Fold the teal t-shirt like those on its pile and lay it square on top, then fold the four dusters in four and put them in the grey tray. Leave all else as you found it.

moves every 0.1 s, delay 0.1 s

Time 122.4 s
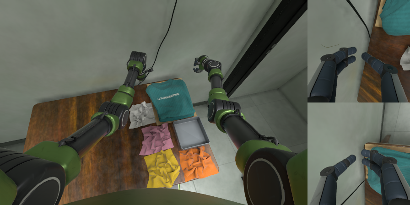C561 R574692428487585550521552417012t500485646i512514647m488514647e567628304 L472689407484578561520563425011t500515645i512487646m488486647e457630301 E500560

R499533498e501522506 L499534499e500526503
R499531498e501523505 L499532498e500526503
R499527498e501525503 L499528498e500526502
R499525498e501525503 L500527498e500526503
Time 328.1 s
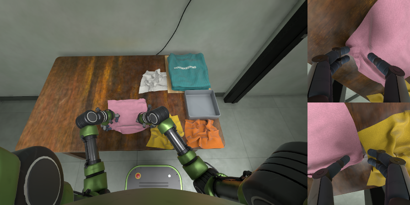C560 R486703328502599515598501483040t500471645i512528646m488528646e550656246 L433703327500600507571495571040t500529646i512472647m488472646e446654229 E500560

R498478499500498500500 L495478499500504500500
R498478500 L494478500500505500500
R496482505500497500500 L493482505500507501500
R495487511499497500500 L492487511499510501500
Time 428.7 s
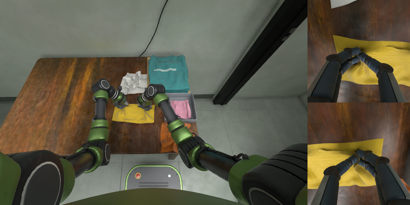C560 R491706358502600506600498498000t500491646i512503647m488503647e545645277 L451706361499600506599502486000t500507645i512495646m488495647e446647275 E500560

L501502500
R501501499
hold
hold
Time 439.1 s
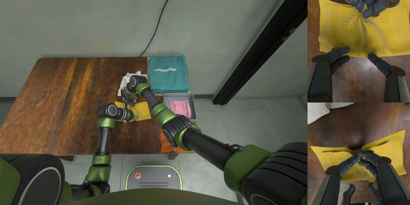C560 R466702364500600495600500494000t500494646i512506647m488505647e529632293 L465700338494595531600507496040t500529645i512472646m488472647e450652235 E500560

L502497499
L501498499
hold
R501499499
hold
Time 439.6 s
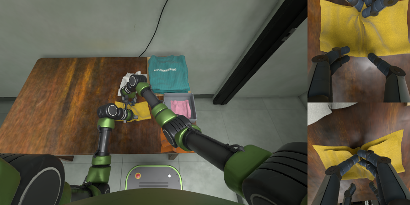C560 R466700364500600495600500494000t500494646i512506647m488505647e529632293 L465699338494595531600507496040t500529645i512472646m488472647e450652235 E500560

hold
R501499499499500500500 L502499501499499500500
R501500500496499500500 L504499502497499500500
R501500501493498500500 L506500504495497500500
R501501502491497501500 L507501504494497500500
R500500502491497501500 L507502505493496499500
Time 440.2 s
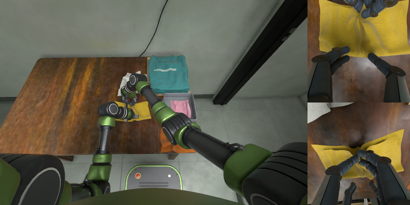C560 R466701365500600491600499495000t500494646i512506647m488505647e529630295 L466700339494596528600507497040t500529645i512472646m488472647e450652237 E500560

R501500501491498501500 L507503505494497499500
R501500500493498500500 L506504503494497499500
R501499499495499500500 L505505502495498500500
R501499499497499500500 L504507500496499500500
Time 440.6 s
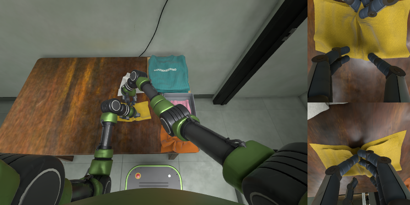C560 R466701365500598481600499498000t500494646i512506647m488505647e526623303 L468701340494598520600506501040t500529645i512472646m488472647e450652242 E500560

L503508500497499500500
L502510500498500500500
L502512500498500500500
L501512499
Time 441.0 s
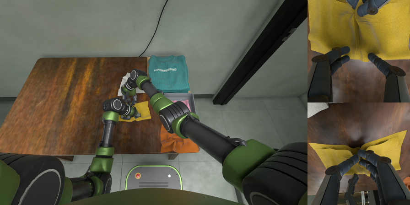C560 R466701365500598480600499498000t500494646i512506647m488505647e526622304 L469704340494598517600506501040t500529645i512472646m488472647e450652244 E500560

L501510499
hold
hold
Lt500500501
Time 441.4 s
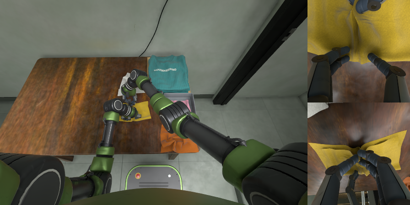C560 R466701365500598480600499498000t500494646i512506647m488505647e526622304 L469706340494598516600506501040t500529645i512472646m488472647e450652245 E500560

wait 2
L499502499t500496500i500505500m500505500
L498502499t500495500
L496502499m500505500
L495502499t500495500i500505500m500505500
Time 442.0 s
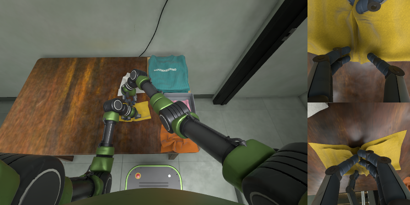C560 R466701365500598480600500498000t500494646i512506647m488505647e526622304 L469706341494598516600506501035t500527645i512475646m488475647e450652245 E500560

L495501499t500495500i500505500m500505500
L495501499m500505500
L495501499t500495500i500505500m500505500
L495501499t500495500i500505500m500505500
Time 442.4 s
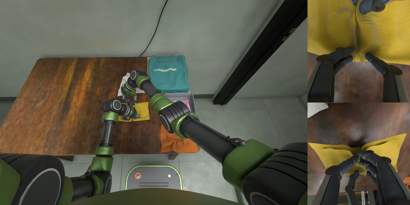C560 R466701365500598480600500498000t500494646i512506647m488505647e526622304 L467706341494598516600506501024t500522645i512481646m488481647e450652245 E500560

L495501499m500505500
L495501498t500496500i500505500m500505500
L495501498t500496500i500505500m500505500
L495501498t500496500m500505500
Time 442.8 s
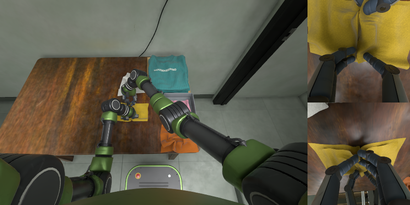C560 R466701365500598480600500498000t500494646i512506647m488505647e526622304 L466706341494598516600506501016t500518645i512485646m488486647e450652245 E500560

L495501499t500495500i500505500m500505500
L496501499t500495500i500505500m500505500
L497501499t500495500i500505500m500505500
Lt500495500i500505500m500505500
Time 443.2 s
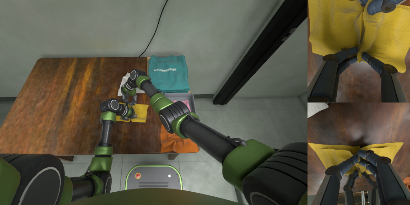C560 R466701365500598480600500498000t500494646i512506647m488505647e526622304 L464706341494598516600506501006t500514645i512490647m488491646e450652245 E500560

Lt500495500i500505500m500505500
Lt500494500i500506500m500505500
Lt500498499i500507499m500506499
Lt500494498i500505498m500504499
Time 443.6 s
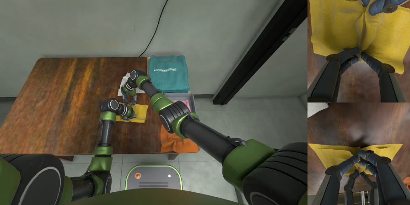C560 R466701365500598480600499498000t500494646i512506647m488505647e526622304 L464706341494598516600506501001t500512647i512493648m488494647e450652245 E500560

Lt500487494i500510495m500509496
Lt500482492i500513493m500513494
Lt500481491i500514493m500514493
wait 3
R500498499501501500500 L500499498500501500500
R500496499 L500495498501502500500
R500494499502502500500 L501489498502503500500
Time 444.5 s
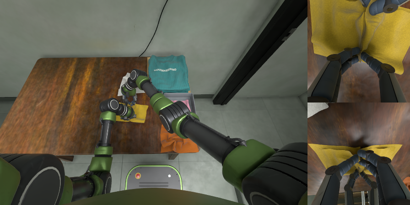C560 R466701365500598480600499498000t500494646i512506647m488505647e526622303 L464706341494598516600506500000t500512646i512495647m488495647e450652245 E500560

R500491499503502500500 L501484498503503499500t500484493i500512494m500512495
R500488499505502499500 L501479497503504499500t500488495i500509496m500509496
R501485499506502499500 L501475497504504499500t500490496i500508497m500507497
R501482498506502499500 L501472498504503499500
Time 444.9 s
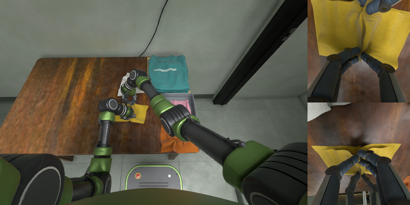C560 R466698365500599484600499496000t500494646i512506647m488505647e527626299 L464701340495598519600505497000t500512646i512494648m488494647e450652243 E500560

R501479499507501499500 L501470499505501499500
R501475499508500499500 L502468499506500499500
R501472500509499499500 L502467498507499499500
R501469500509498499500 L503467498508499499500
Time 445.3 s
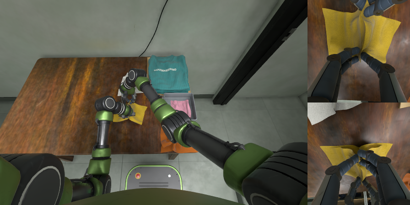C560 R466693365501599490600498494000t500494646i512506647m488505647e528629296 L464693340497597524600505495000t500512646i512494648m488494647e450652242 E500560

R502468500508498499500 L503468498508498499500
R502469501507498499500 L504469499507498499500
R503470501506498499500 L505470499506498500500
R504472502506498500500 L507471500505498500500
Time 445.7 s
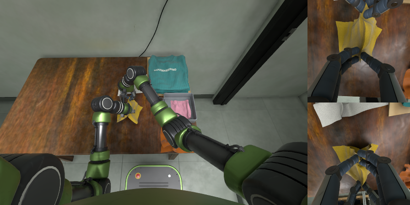C560 R466682366502600500600498496000t500494646i512506647m488505647e530633292 L465682340497594533600504498000t500512646i512494648m488495647e450652239 E500560

R507473502505498500500 L508472500504499500500
R509474503505499500500 L511473501504499500500t500488495i500510495m500509496
R512474503504499500500 L512474501504499500500t500487495i500511495m500510496
R514475504504499500500 L515476502504499500500t500485494i500512494m500511496
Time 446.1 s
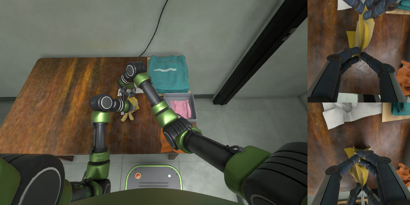C560 R468674366502600506600498498000t500494646i512505647m488505647e531634291 L467674341497593537600504500000t500511646i512494648m488495647e450652240 E500560

R515477504503499500500 L516477503503499500500t500484493i500513494m500512495
R515480504503499500500 L516480503502499500500t500483492i500515493m500513494
R515483504 L515482503502499500500t500482492
R513486504 L513486502
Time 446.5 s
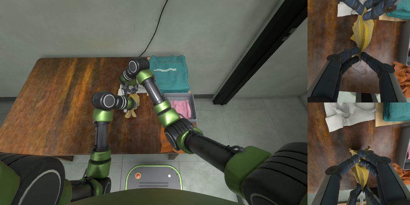C560 R472667368502600509600498499000t500494646i512505647m488505647e532634291 L472667342496592540600504501000t500511646i512494648m488495647e450652242 E500560

R510489503 L510489501
R507492502 L507492501
hold
R502498501 L502498499
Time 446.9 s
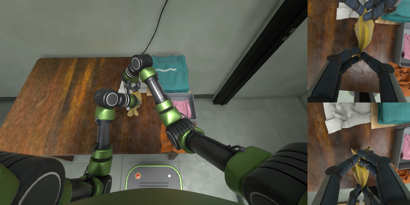C560 R475664368502600509600498499000t500494646i512505647m488505647e533634292 L475664343496591541600504502000t500511646i512494648m488495647e450652244 E500560

hold
hold
hold
hold
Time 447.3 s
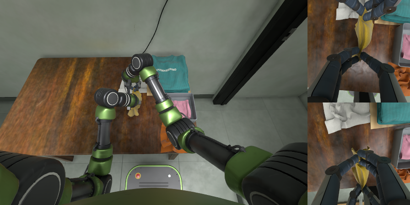C560 R476663368502600509600498499000t500494646i512505647m488505647e533634292 L475663343496591541600504502000t500511646i512494648m488495647e450652244 E500560

hold
hold
hold
L501499499
R505500500 L505500499
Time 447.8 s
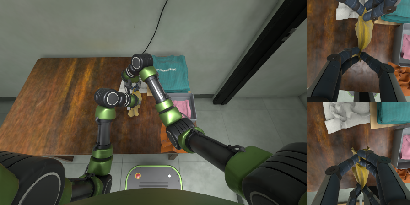C560 R476663368502600509600498499000t500494646i512505647m488505647e533634292 L475663343496591541600504502000t500511646i512494648m488495647e450652244 E500560

R510500500500499500500 L510500499
R516501501 L516501499
R520501501 L521501499
R525502501 L526501499500499499500
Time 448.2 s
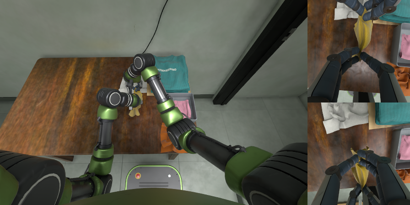C560 R479664369502600509600498500000t500494646i512505647m488505647e535635291 L479664343496591541600504502000t500511646i512494648m488495647e450652245 E500560

R529503500501499500500 L530502499
R534504500 L534503500
R536505500500499499500 L537504500
R538505501500499499500 L539504500501500499500
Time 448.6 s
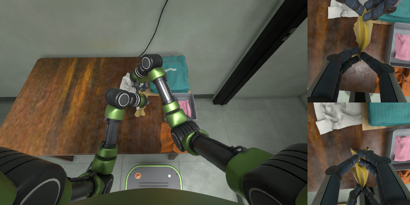C560 R489665369502599510600498501000t500494646i512505647m488505647e539638289 L489665344496591541600503502000t500511646i512494648m488495647e451652247 E500560

R538506501 L539505500
R539506501 L539505500
R539507500500500499500 L539505500500500498500
R539507500 L540506499
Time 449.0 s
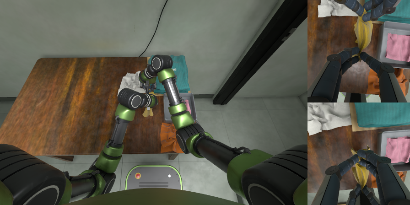C560 R499666369503599510600497502000t500494646i512505647m488505647e543639288 L499666344497591541600503503000t500511646i512494648m488495647e452652248 E500560

R540507501 L540507499499501498500
R540508500499500499500 L539508499499501498500
R539508501499500498500 L539509500499501497500
R537510501 L538509500499501497500
